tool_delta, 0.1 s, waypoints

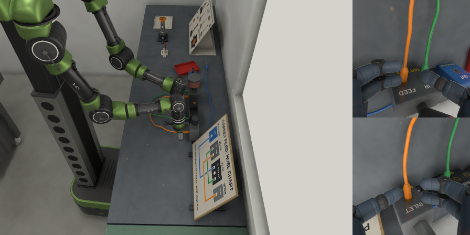R 39 1170 935, 12 90 43, -1 -43 90, 25, tips 0 -21 130, 12 20 131, -12 21 131. L 40 1168 1210, 10 92 39, -2 -39 92, 24, tips 0 21 129, 12 -20 130, -12 -20 130. Base. Camera 1236, 1 75 66, 100 -1 0

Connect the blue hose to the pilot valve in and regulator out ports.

R504504492505492504499t500499500i500501500m500500501 L504505493508492492499t500501500i500500500m500499500 B501500500
